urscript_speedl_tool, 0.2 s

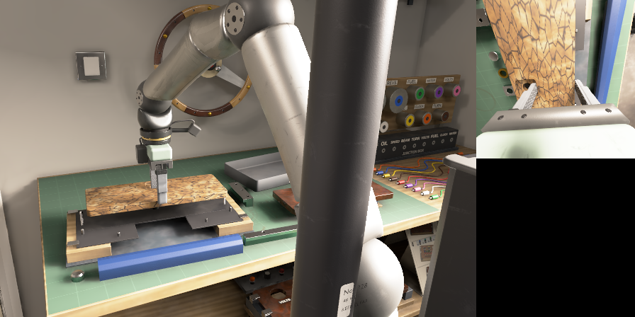R -177 379 857, 0 100 0, 37 0 -93, 76. Base. Camera 1333, 1 32 95, 100 -2 0

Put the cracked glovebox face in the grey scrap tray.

speedl(in_tool([0.000, 0.000, 0.000, 0.00, 0.00, 0.00]), a=5)
rq_move(102)
set_base([0.000, -0.033, 0.00])
